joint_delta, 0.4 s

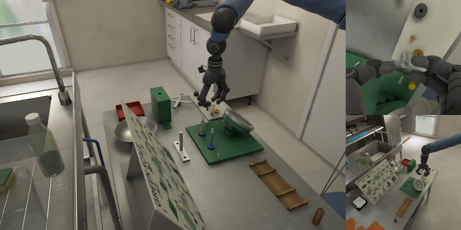R joints 124 56 -130 110 -74 13 -61, 698 -438 72, 0 0 -100, -94 -34 0, 24, tips 0 -24 159, 15 22 160, -15 22 160. Torso joints 569. Base. Camera 1149 415 650, -25 -79 -55, -95 32 -3

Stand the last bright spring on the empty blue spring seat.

R486495494496511493506499t500501500i500499500m500500500 T499 B500500500
